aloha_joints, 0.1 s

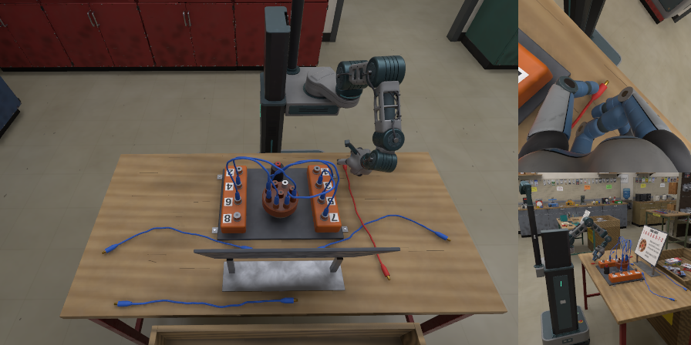R joints 57 29 47 94 13 79 -98, 142 -396 55, -9 64 -76, 100 4 -9, 24, tips 0 -27 158, -15 0 130, 0 16 158, 23 0 97. Torso joints 570. Base. Camera -252 -1186 990, 1 62 -78, 100 -2 0
[0.992, 0.504, 0.821, 1.643, 0.219, 1.374, -1.703, 0.15, 0.000, -0.027, 0.158, -0.015, 0.000, 0.130, 0.000, 0.016, 0.158, 0.023, 0.000, 0.097, 0.570, 0.000, 0.000, 0.000]

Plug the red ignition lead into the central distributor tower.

[0.979, 0.534, 0.846, 1.644, 0.192, 1.348, -1.676, 0.15, 0.000, -0.027, 0.157, -0.017, 0.000, 0.127, 0.000, 0.016, 0.157, 0.023, 0.000, 0.099, 0.570, 0.000, 0.000, 0.000]
